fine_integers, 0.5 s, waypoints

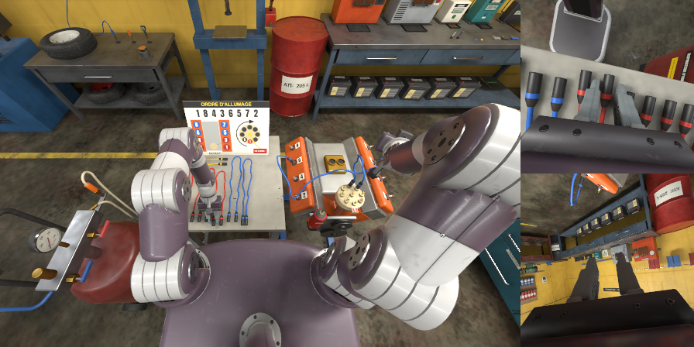R 444 -427 1273, 73 -46 -50, 53 85 0, 30. L 319 214 877, -41 -2 -91, -4 100 0, 25. Base. Head 0 57. Camera 12 0 1746, 54 0 -84, 0 -100 0
44419,-42692,127296,5848,20347,-3318,2953,31908,21445,87734,606,-27196,96,2476,0,0,0,10,9994

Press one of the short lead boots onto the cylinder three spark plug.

44412,-42686,127297,5848,20344,-3315,2953,31975,21504,87763,607,-27178,94,0,-3,21,0,6,9992
